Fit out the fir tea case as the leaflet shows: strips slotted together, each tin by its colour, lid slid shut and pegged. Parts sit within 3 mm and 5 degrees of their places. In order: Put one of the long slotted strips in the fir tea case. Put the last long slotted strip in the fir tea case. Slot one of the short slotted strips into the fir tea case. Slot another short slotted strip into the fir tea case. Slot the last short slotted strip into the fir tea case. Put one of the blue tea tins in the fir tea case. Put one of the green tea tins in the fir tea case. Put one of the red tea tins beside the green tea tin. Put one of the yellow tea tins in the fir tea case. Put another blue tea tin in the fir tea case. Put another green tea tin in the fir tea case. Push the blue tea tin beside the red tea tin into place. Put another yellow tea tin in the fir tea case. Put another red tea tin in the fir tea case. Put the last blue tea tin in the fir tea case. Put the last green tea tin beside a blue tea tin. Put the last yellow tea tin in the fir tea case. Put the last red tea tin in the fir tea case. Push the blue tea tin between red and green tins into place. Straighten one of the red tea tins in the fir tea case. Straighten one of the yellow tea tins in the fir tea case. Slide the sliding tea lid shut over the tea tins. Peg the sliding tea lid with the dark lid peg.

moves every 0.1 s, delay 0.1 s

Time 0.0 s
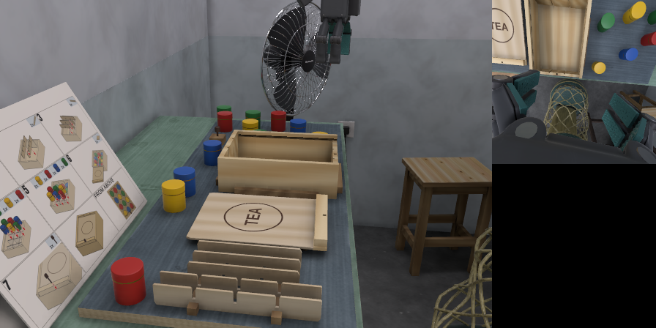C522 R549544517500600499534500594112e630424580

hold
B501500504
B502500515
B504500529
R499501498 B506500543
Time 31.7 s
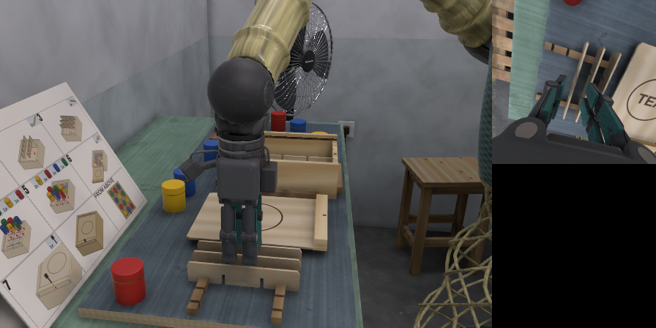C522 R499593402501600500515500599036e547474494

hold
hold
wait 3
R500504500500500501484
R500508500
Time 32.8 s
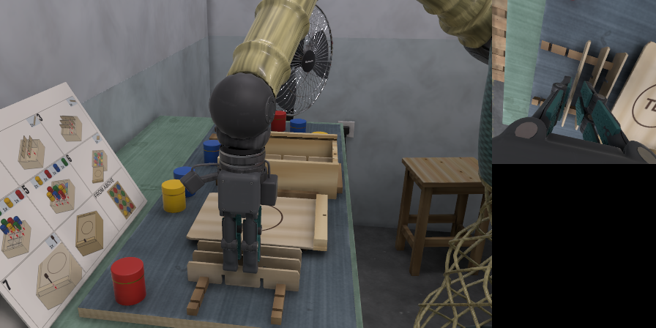C522 R499599402500600500515500599020e547477492

R500507500
R501504501
hold
R500500500
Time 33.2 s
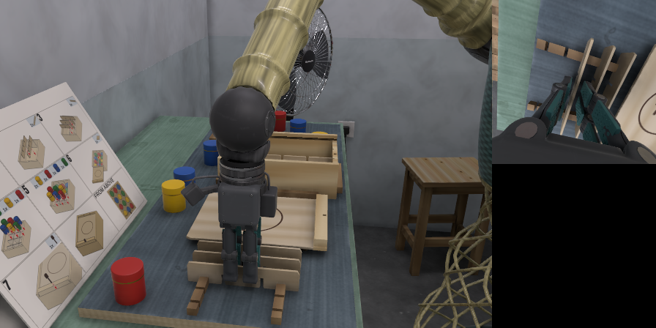C522 R499603402500600500515500599020e546479491

R500500500500500500480
hold
hold
hold
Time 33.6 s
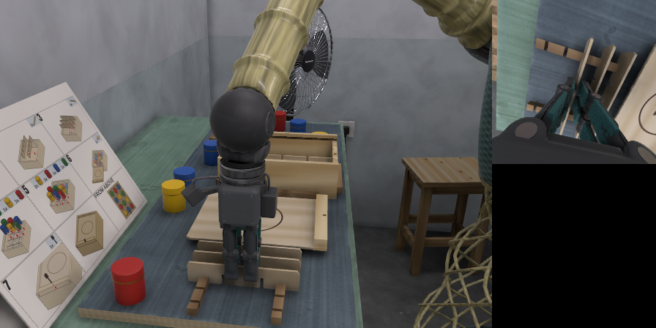C522 R499603402500600500515500599004e546479491

hold
hold
R500493500e499499503
R500485500e501494505
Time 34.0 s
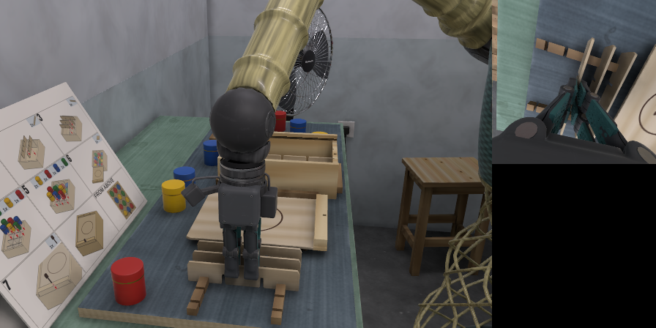C522 R499603402500600500515500599003e546479491

R500475500e504488505
R501467501e506483507
R502459507501497500500e506478515
R502457516501493499500e505475523
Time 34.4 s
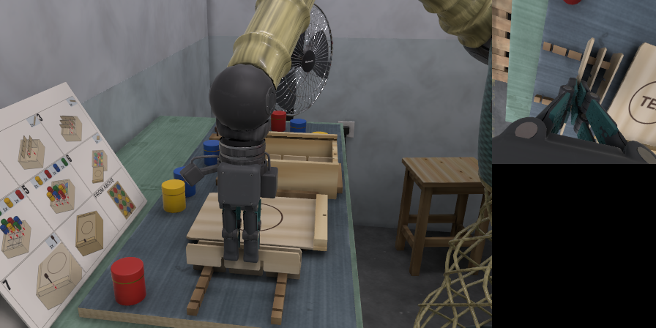C522 R499593402499600500515500599003e548474494

R502465530500488499500e502475534
R502476540500483499500e498479543
R502488545500481499500e496485546
R503496545501481499500e495491544
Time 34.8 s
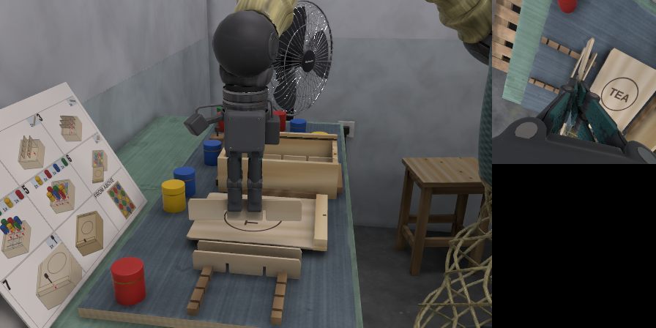C522 R500578414499600500497500600003e549463508

R503500545501481500500e495494544
R503500545501480500500e496494544
R503500545501480500500e497496544
R503500545501481499500e498498545
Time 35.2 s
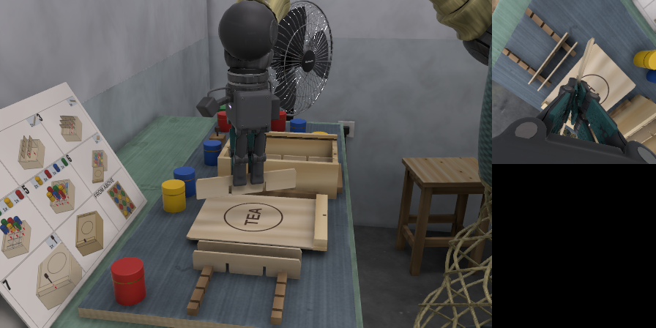C522 R501577433500600500469500595003e547459527

R503500545500481499500e499500545
R503500545500481499500e500500545
R503500546501481500500e502501545
R503500545501481500500e503503545
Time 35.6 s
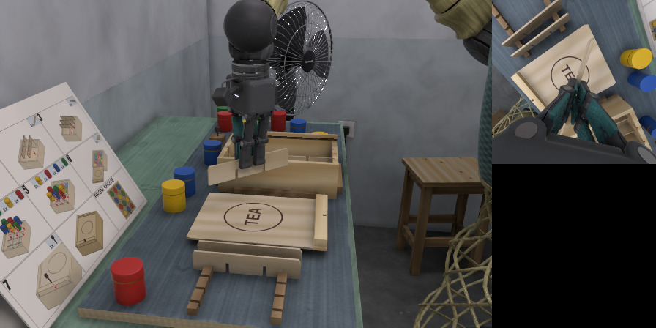C522 R502577453500600499442501582003e546459548

R503500544501481500500e504505545
R503499544501481500500e506505545
R503500545501481499500e507506545
R503500545501481499500e509507545
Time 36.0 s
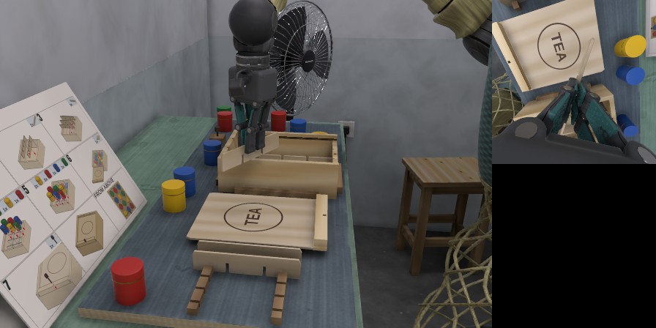C522 R503577473499600500421500562003e548460568

R503500545500481500500e510509545
R504500544500481500500e512509545
R503501543501482500500e512510542
R503504540501483500500e512512538
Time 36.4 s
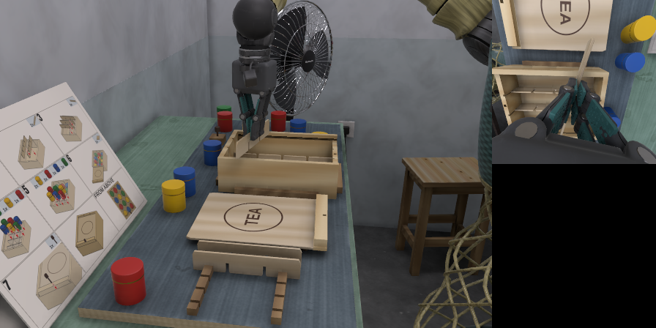C522 R505577492500600499407500536003e552464588

R502507531501487499500
R501508522501491499500
R501507511501495500500
R501505504
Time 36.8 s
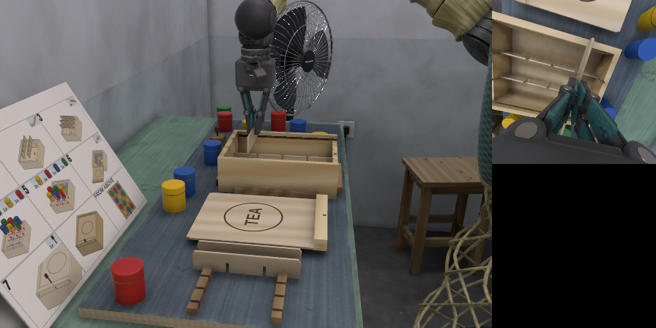C522 R505580506500600500401500517003e556469601

R501502501500499500500
hold
R500500499
hold
